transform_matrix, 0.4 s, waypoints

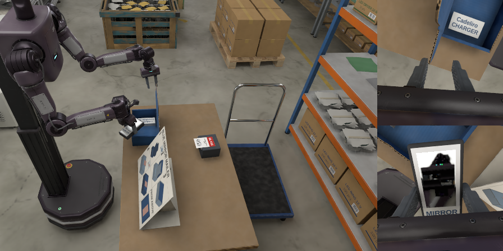R 458 -131 156, 18 7 -98, 68 -73 7, 69. L 592 169 232, 11 -16 -98, -97 -25 -7, 40. Base. Camera 565 -1280 1288, 14 71 -69, 99 -13 6
right matrix: 0.711 0.680 0.179 0.458 0.680 -0.729 0.071 -0.131 0.179 0.072 -0.981 0.156; gripper: 0.069
left matrix: 0.231 -0.966 0.113 0.592 -0.956 -0.247 -0.156 0.169 0.179 -0.072 -0.981 0.232; gripper: 0.040
base: 0.000 0.000 0.000

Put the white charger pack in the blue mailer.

right matrix: 0.291 0.954 0.066 0.503 0.955 -0.294 0.046 -0.075 0.063 0.049 -0.997 0.148; gripper: 0.061
left matrix: 0.019 -1.000 0.003 0.612 -0.988 -0.019 -0.155 0.171 0.155 0.000 -0.988 0.242
